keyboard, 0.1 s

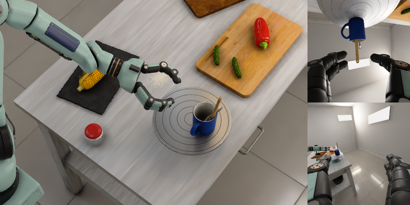R -391 1230 231, 92 12 37, 34 21 -92, 152, tips 0 -92 177, 15 90 178, -15 90 178. L 13 1338 902, 91 31 -27, 30 -3 95, 64, tips 0 44 171, 15 -41 171, -15 -43 172. Camera 2462, -3 84 54, 100 3 0

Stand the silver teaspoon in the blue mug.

L> z7 thumb 0 3 1 index 0 -4 2 middle 0 -1 1
